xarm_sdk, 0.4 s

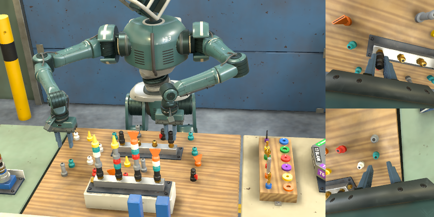R 522 -340 107, -1 -1 -100, -10 -100 1, 36. L 449 81 88, 0 0 -100, -10 -99 0, 19. Base. Camera 2057 207 1179, -86 -8 -51, -6 100 -6
right.set_servo_cartesian([522.1, -340.4, 106.7, 179.5, 0.3, -5.5])
right.set_gripper_position(282)
left.set_servo_cartesian([449.2, 81.4, 87.9, 179.8, -0.1, -5.9])
left.set_gripper_position(150)
base.move(0.0, 0.0, 0.0)

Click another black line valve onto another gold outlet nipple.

right.set_servo_cartesian([522.0, -340.4, 106.8, 179.5, 0.3, -5.5])
left.set_servo_cartesian([449.4, 81.0, 73.2, 179.8, -0.1, -5.8])
left.set_gripper_position(77)
base.move(0.0, 0.1, 0.0)
